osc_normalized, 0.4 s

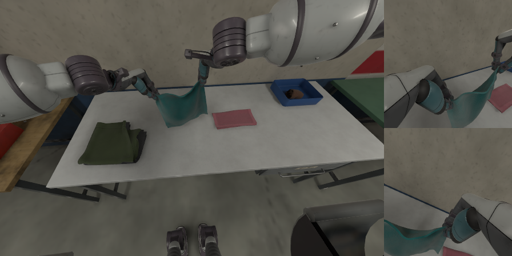R 647 -101 1148, 15 11 -98, 98 -10 14, 0, tips 20 47 153, 30 62 155, 9 62 154. L 631 116 1103, 4 -47 -88, -99 10 -10, 0, tips 21 -47 154, 30 -62 155, 6 -58 153. Base. Head -6 54. Camera 156 -8 1486, 58 -6 -81, -10 -100 0

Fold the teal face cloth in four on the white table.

[-0.069, -0.020, -0.117, -0.007, -0.004, 0.132, 1.00, 0.000, 0.000, 0.000, 0.000, 0.000, 0.000, 0.000, 0.000, 0.000, -0.071, 0.012, 0.005, 0.244, -0.049, 0.116, 1.00, 0.000, 0.000, 0.000, 0.000, 0.000, 0.000, 0.000, 0.000, 0.000, 0.000, 0.000, 0.000, 0.000, 0.000]
